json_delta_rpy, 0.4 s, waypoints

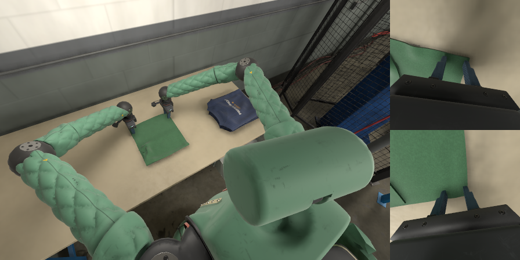R 856 -150 818, 0 0 -100, 100 2 0, 39. L 854 114 818, 0 0 -100, 100 2 0, 39. Base. Camera 110 204 1828, 43 -37 -82, -54 -83 9

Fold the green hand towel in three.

{"right": {"position": {"x": 0.5, "y": 0.1, "z": -1.9}, "grip": 0.34}, "left": {"position": {"x": 0.7, "y": 0.2, "z": -2.1}}}
